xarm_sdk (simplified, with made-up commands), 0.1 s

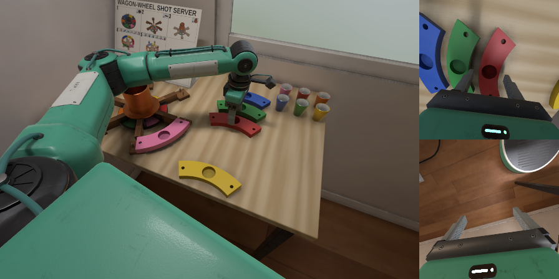R 337 -470 968, 0 0 -100, 0 100 0, 110. L 595 226 847, 0 0 -100, -99 -14 0, 70. Base. Head 32 50. Camera 119 39 1317, 54 33 -77, 52 -85 0
right.set_servo_cartesian([336.9, -470.2, 967.6, 179.9, -0.1, 180.0])
right.set_gripper_position(850)
left.set_servo_cartesian([595.3, 226.3, 847.5, -179.8, -0.2, -82.1])
left.set_gripper_position(539)
base.move(0.0, 0.0, 0.0)
head.move(31.5, 50.4)

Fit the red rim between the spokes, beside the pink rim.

right.set_servo_cartesian([336.6, -470.1, 967.7, 179.9, -0.1, 180.0])
left.set_servo_cartesian([594.7, 228.0, 846.9, -179.8, -0.2, -82.1])
